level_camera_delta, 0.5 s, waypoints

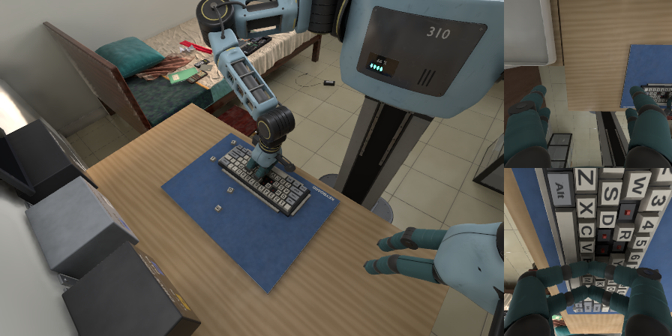R -18 572 443, -19 97 17, -69 0 -73, 0, tips 19 -5 108, 19 6 108, -19 6 109, -19 -6 109. L 183 310 46, 0 100 0, -73 0 68, 112, tips 19 66 131, 19 -66 131, -19 -66 131, -19 66 131. Base. Camera 606, -7 79 61, 100 9 0

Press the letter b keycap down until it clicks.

R500513500500500500500t500503499i500494497m500494496r500506496 L500500500 B500500500
